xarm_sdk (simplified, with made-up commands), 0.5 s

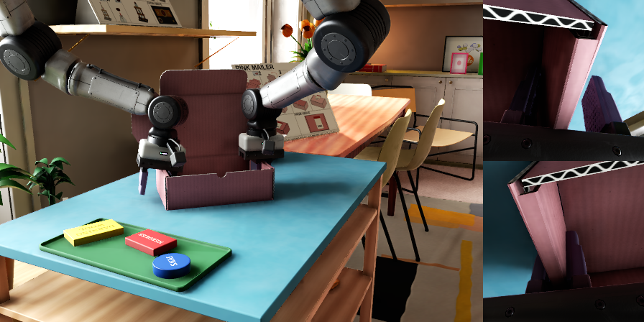R 355 -268 32, 0 0 -100, -48 88 0, 9. L 237 -53 26, -11 18 -98, -47 86 21, 47. Base. Camera -698 -441 341, 95 20 -25, 20 -98 0
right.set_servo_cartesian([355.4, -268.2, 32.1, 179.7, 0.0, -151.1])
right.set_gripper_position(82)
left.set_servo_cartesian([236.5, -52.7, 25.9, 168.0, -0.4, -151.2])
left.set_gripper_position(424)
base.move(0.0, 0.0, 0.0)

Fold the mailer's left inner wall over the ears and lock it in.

right.set_servo_cartesian([356.0, -271.0, 31.1, 180.2, -0.2, -151.1])
right.set_gripper_position(443)
left.set_servo_cartesian([235.0, -48.2, 11.5, 167.2, -0.1, -151.6])
left.set_gripper_position(407)
